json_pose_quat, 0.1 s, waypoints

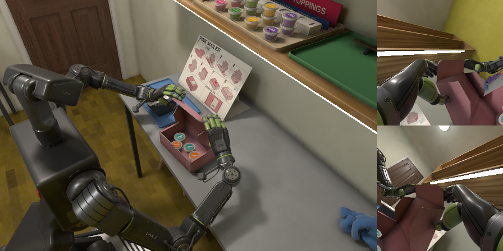R 542 -96 998, 43 87 -25, -5 30 95, 69, tips 12 4 124, 21 88 125, 4 88 125, -13 89 122, -27 90 109. L 542 95 998, 40 -88 -24, 6 29 -95, 69, tips 13 -5 124, 21 -88 125, 4 -88 125, -13 -89 122, -27 -88 110. Base. Camera -25 -697 1775, 45 58 -68, 79 -62 0
{"right": {"position": [0.542, -0.096, 0.998], "rotation": [0.189, 0.111, 0.783, 0.582], "gripper": 0.069, "thumb": [0.012, 0.004, 0.124], "index": [0.021, 0.088, 0.125], "middle": [0.004, 0.088, 0.125], "ring": [-0.013, 0.089, 0.122], "little": [-0.027, 0.090, 0.109]}, "left": {"position": [0.542, 0.095, 0.998], "rotation": [0.181, -0.097, 0.783, -0.588], "gripper": 0.069, "thumb": [0.013, -0.005, 0.124], "index": [0.021, -0.088, 0.125], "middle": [0.004, -0.088, 0.125], "ring": [-0.013, -0.089, 0.122], "little": [-0.027, -0.088, 0.110]}, "base": [0.000, 0.000, 0.000]}

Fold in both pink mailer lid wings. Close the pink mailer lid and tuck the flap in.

{"right": {"position": [0.535, -0.092, 0.993], "rotation": [0.142, 0.040, 0.782, 0.605], "gripper": 0.068, "thumb": [0.017, 0.006, 0.125], "little": [-0.028, 0.091, 0.109]}, "left": {"position": [0.533, 0.091, 0.989], "rotation": [0.139, -0.021, 0.787, -0.601], "gripper": 0.068, "thumb": [0.015, -0.005, 0.124], "middle": [0.004, -0.089, 0.125], "little": [-0.027, -0.091, 0.108]}, "base": [0.000, 0.000, 0.001]}
